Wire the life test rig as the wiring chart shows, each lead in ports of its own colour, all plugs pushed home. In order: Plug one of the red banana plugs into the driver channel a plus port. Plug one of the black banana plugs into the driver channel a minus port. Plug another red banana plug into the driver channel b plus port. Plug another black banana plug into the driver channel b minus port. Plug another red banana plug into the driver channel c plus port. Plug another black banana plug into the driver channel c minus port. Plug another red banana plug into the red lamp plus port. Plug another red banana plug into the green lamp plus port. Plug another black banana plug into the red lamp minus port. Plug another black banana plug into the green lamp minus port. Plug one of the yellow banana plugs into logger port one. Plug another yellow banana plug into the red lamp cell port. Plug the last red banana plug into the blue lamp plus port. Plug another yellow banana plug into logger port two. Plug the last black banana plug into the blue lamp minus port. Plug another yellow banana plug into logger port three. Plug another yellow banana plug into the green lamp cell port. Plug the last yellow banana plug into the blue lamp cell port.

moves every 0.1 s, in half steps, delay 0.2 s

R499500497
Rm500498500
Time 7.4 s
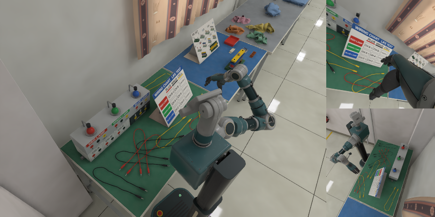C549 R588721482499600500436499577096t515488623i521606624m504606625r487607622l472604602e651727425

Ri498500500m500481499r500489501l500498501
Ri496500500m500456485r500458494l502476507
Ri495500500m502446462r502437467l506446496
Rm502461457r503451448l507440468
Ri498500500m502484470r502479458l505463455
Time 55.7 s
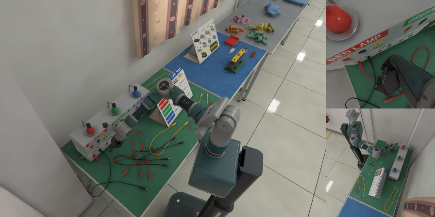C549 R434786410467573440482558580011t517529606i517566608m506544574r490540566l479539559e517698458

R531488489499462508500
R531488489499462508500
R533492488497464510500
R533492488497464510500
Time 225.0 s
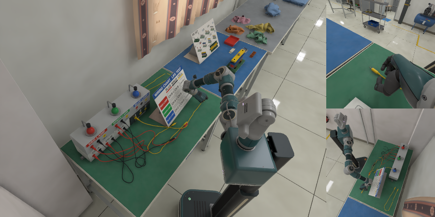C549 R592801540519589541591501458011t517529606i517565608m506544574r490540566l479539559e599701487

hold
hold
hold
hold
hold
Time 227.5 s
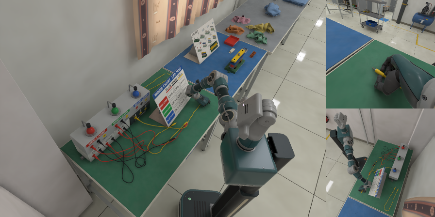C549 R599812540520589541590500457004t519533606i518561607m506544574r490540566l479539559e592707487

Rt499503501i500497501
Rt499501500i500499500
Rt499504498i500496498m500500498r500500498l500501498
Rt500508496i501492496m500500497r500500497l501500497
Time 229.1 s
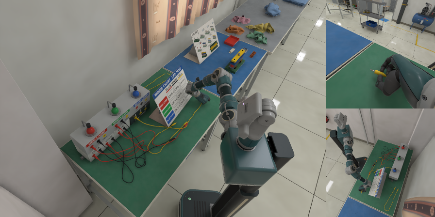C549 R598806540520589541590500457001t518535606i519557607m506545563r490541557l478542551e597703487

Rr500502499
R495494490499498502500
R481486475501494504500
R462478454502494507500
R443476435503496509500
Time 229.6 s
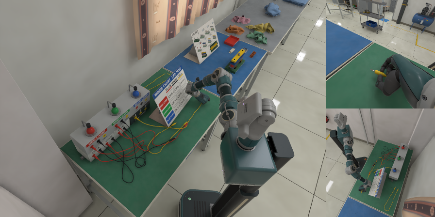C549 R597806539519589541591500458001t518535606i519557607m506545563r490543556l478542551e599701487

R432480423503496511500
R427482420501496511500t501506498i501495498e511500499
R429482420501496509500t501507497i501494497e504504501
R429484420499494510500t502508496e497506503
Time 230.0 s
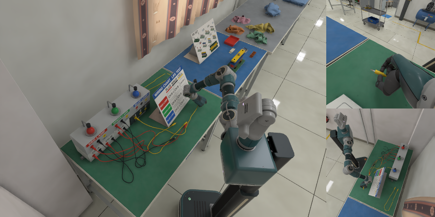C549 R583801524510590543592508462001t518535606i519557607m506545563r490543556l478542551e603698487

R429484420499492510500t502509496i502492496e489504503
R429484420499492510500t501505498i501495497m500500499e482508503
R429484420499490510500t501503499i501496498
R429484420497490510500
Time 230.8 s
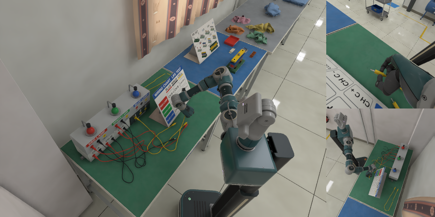C549 R552795492491591542594521474001t518535606i519557608m506545562r490543556l478542551e596702487

R430482425497484510500
R430482425497482510500
R430482425497482510500
R428480424497480510500e435508492
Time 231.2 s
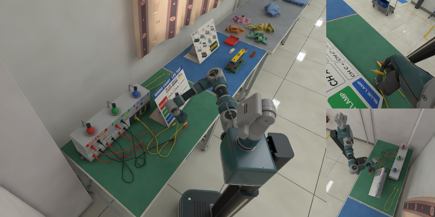C549 R538792478482590538595526483001t518535606i519557608m506545562r490543556l478542551e585705487

R427480426497480510500e431508486
R427478428497478510500e433506485
R429482428497478510500e435512481
R424480429497476510500e433510478
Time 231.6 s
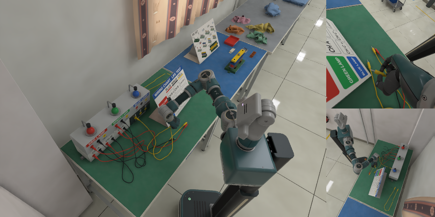C549 R522788462471590533595532497001t518535606i519557608m506545562r490543556l478542551e571707484

R424480429497476510500
R424478429497476510500
R424478431498474508500
R422480435499474508500
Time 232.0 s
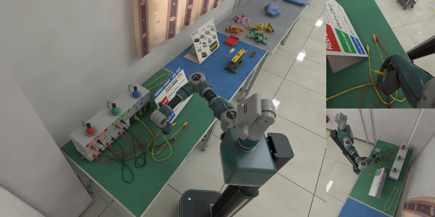C549 R503783446459588524591539513001t518535606i519557608m506545562r490543556l478542551e557709479

R420480436499474508500
R418480435499474508500
R417480439499472508500
R414482442499472508500e443492454
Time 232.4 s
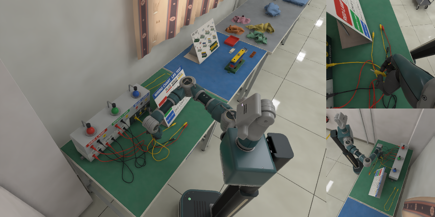C549 R488780434452586516586543528001t518535606i519557608m506545562r490543556l478542551e542710470

R412482448501472511500
R409484451501472511500t502505498i500495497
R405488461503470511500t502506498i500494497
R401494468503470511500t502507497i501494496
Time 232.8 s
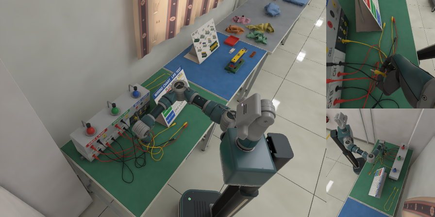C549 R469776423445583506576547544001t518535606i519557608m506545562r490543556l478542551e531709460

R399502482503470511500t501508496i501493496
R398510496501470511500t502509495i502492495
R408516512501472511500t502510495i502491495
R426520522499476510500
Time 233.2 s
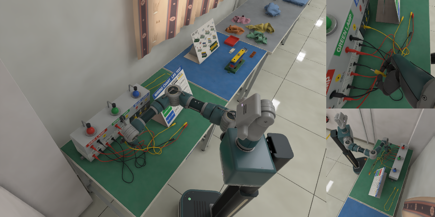C549 R448775417439579495562551559000t519536606i519557607m506545562r490543556l478542551e523709450

R446520524497482510500i501490494
R465518522496488507500
R481512515499492504500
R494506506t501508497i502492496
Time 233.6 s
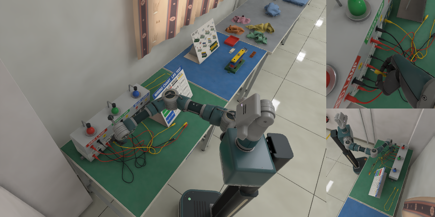C549 R432780421436575483548556567000t519536606i518557607m506545562r490543556l478542551e522712447

Rt501505498i501495497
Rt501504499i501496498
hold
hold
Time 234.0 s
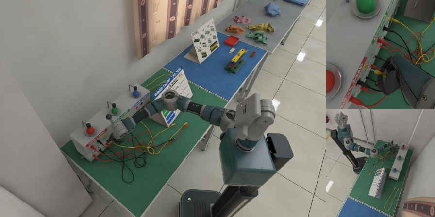C549 R431781422436575482547556568000t519536606i519557607m506545562r490543556l478542551e522713447

R503498499i501495497
R504498499
hold
hold
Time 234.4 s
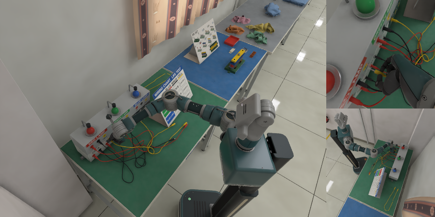C549 R431781422436575482547556568000t519536606i519557607m506545562r490543556l478542551e522713447

hold
R501498498
hold
hold
hold
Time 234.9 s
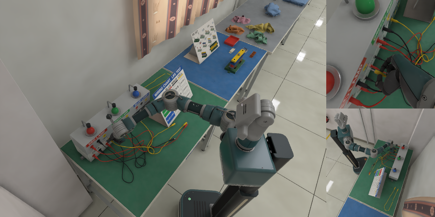C549 R431781422436575482547556568000t519536606i519557607m506545562r490543556l478542551e522712447

hold
R495496503
R490496505
R487496506
R490496505
R492496504
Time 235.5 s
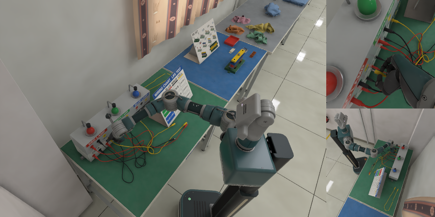C549 R429780423436575482547556568000t519536607i519557607m506545562r490543556l478542551e521712446

R495498503
R497498503
R497498503
R495498503
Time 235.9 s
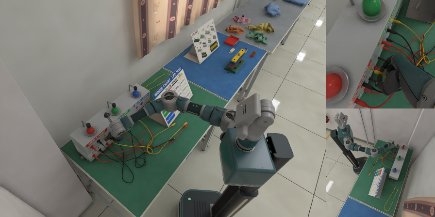C549 R427780425436575482547556568000t519536607i519557607m506545562r490543556l478542551e520713445

R496498501
hold
Rt501505498
Rt501506497i501494497
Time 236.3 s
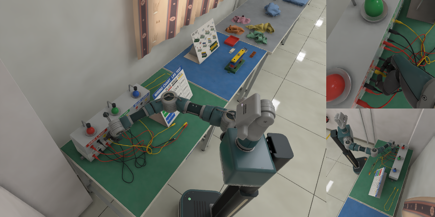C549 R426780425436575482547556568001t519536606i519557607m506545562r490543556l478542551e520713444

Rt501507496i501493496
R499498502t502510495i502490495m500500501
R496498507t502516491i503485490r500500501
R490496511t503520488i504481487
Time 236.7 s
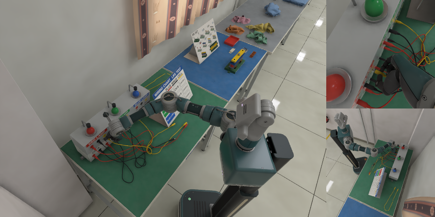C549 R426780425436575482547556568000t519536606i519557607m506545562r490543556l478542551e520713444

R487496513t503520488i504480486
R490496511r500500499
R491496514
R489494515
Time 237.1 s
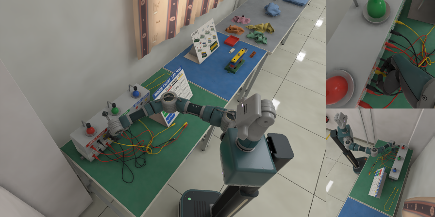C549 R425780427436575482547556568000t518537606i518557607m506545563r490543557l478542551e519713443

R486494518
R485494520t504520487
hold
R491496516
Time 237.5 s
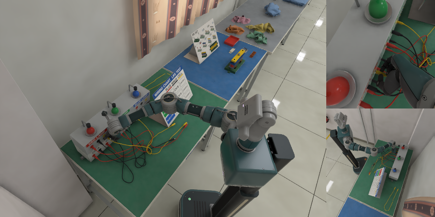C549 R424780427437575481547556568000t516537605i518558608m506545563r490543556l478542551e519713442

hold
hold
R498496506t502510494i502489494
R501498496t500499500i500499500
R501498496500498500500i500501500
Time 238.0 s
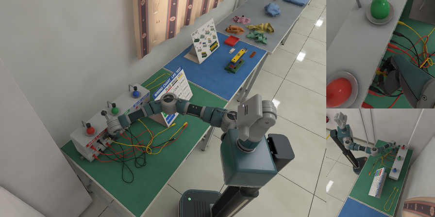C549 R423780428436575482547556568000t515537605i518558608m506545563r490543556l478542551e519713442

R503496499i500501500
R513482500500500500500t501500500
R527462500502504501500t501499500i500501500
R546442496505508497500t500494500i499507500m500499503r500499502l500499501
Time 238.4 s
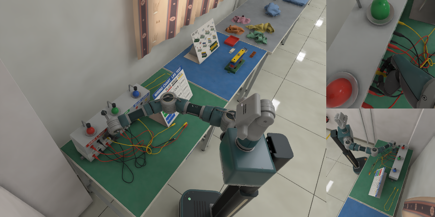C549 R424779428436575482547556568002t515535606i518559608m506545563r490543556l478542551e519712444

R561434494506514494500t501495501m500500506r500497503l501497503
R571440502509520492500t501496501i499504500m500500506r500498506l500499504
R577454515509524490500i500501500m500500506r500499504l500499503e519468531
R581472528508526490500t501499500m500499505l500501504
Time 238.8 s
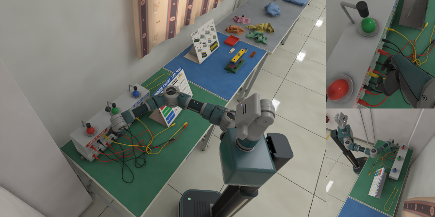C549 R437766429438578493556551565010t516530606i517565608m506544569r490540561l478540554e523706451

R584484540505528491500t501499500r500500502
R582498546504528493500m500500502
R578504546504526493500r500500502l500500501
R563508539502520494500r500500502
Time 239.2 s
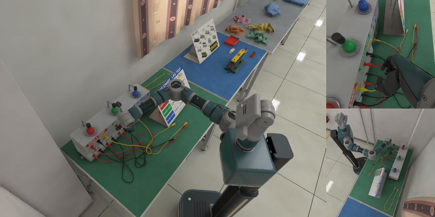C549 R452763437441580506569546556010t517529606i518566608m506543573r490540563l478541557e530702460

R548506528501514496500r500500502l500499501
R527504515501508496500r500500502
R510502503501504498500
Rl501500501
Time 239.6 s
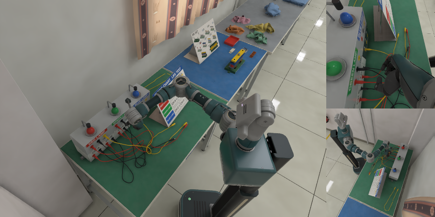C549 R462765444444582513576544549011t517529606i518566608m506543574r490540565l478540559e536703466

hold
B501501499
B503507494
Rl500499500 B509518485
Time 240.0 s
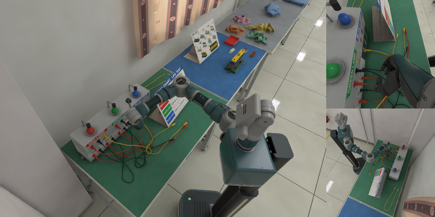C549 R462765444445582514576543548011t517529606i518566608m506543574r490540566l479540559e536703465

B516531473
B522542463
B527551456
R503498499 B530556451
